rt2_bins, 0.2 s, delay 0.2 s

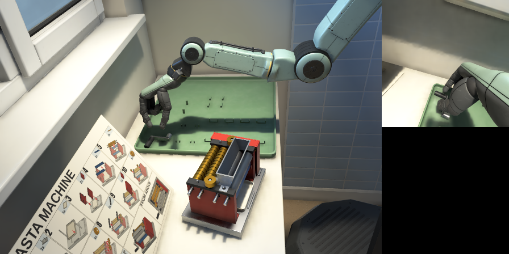R 480 557 93, -21 26 -94, 80 59 -2, 12, tips 19 33 149, 20 78 150, 8 52 90, -13 49 80. Base. Camera -366 913 720, 70 -40 -59, -56 -82 -11

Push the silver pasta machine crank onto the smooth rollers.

0 131 130 121 128 128 128 228 128 128 128 128 128 128 128 128 128 128 128 128 128 128 128
